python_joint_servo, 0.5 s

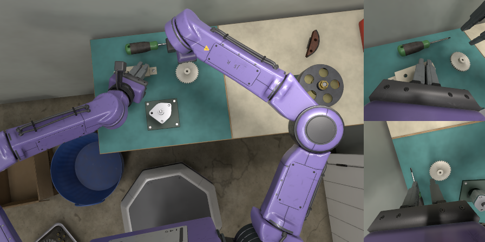R joints 105 37 76 85 67 97 108, 595 -180 91, 14 0 -99, -99 2 -14, 30. L joints 103 22 64 103 32 45 65, 579 -50 43, 63 -43 -64, -56 -83 0, 7. Torso joints 688. Camera 320 -127 930, 9 -1 -100, -19 -98 -1
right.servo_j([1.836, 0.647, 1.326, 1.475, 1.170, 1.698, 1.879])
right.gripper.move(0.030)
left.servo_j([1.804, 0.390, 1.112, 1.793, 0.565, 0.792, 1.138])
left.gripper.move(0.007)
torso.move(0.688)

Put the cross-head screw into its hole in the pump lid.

left.servo_j([1.878, 0.418, 1.127, 1.841, 0.665, 0.790, 1.073])
left.gripper.move(0.000)
